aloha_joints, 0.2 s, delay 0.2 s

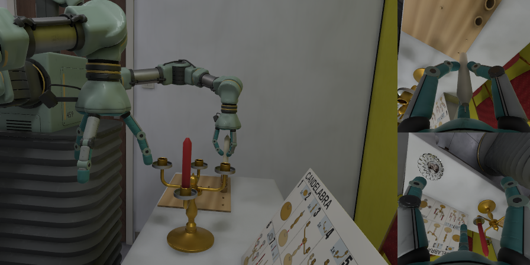R joints 101 72 -79 133 -119 130 106, 329 -329 309, 0 0 -100, 0 100 0, 142, tips 0 -82 147, 71 41 147, -71 41 147. L joints 102 39 -111 86 -107 93 79, 557 252 204, -1 0 -100, 47 88 0, 16, tips 0 16 147, 14 -9 146, -13 -7 146. Torso joints 365. Base. Camera 551 -845 464, -9 98 -17, 99 10 4
[1.786, 0.675, -1.931, 1.504, -1.871, 1.628, 1.375, 0.11, 0.000, 0.016, 0.147, 0.014, -0.009, 0.146, -0.013, -0.007, 0.146, 1.766, 1.254, -1.376, 2.315, -2.084, 2.269, 1.854, 1.00, 0.000, -0.082, 0.147, 0.071, 0.041, 0.147, -0.071, 0.041, 0.147, 0.365, 0.000, 0.000, 0.000]

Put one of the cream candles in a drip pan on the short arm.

[1.870, 0.478, -1.881, 1.479, -1.807, 1.713, 1.498, 0.01, 0.000, 0.006, 0.142, 0.002, 0.000, 0.140, -0.003, -0.001, 0.140, 1.764, 1.255, -1.376, 2.316, -2.084, 2.266, 1.855, 1.00, 0.000, -0.082, 0.147, 0.071, 0.041, 0.147, -0.071, 0.041, 0.147, 0.366, 0.000, 0.000, 0.000]
